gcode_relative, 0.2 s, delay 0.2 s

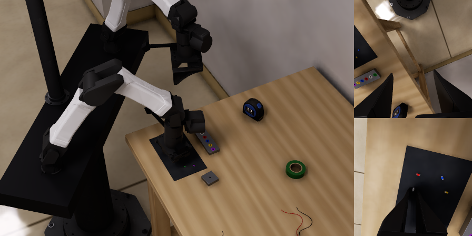R 379 -114 14, -6 6 -100, 68 73 0, 14. L 354 118 141, 4 1 -100, -32 95 -1, 75. Camera 765 -1341 1497, -19 67 -72, 97 24 -3

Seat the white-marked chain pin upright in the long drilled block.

T1 G91 G1 X0.0 Y0.0 Z0.0 A0.0 B0.0 C0.0 S6.1
